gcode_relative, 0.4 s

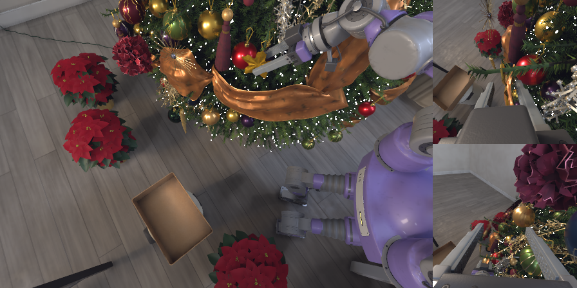R 392 -242 1286, 89 -13 -43, -8 -99 13, 80. L 458 -220 917, 64 -5 -77, -8 -100 0, 40. Camera 504 213 1356, 4 -38 -93, -97 -22 5

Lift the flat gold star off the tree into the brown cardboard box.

T2 G91 G1 X4.4 Y-0.1 Z-5.6
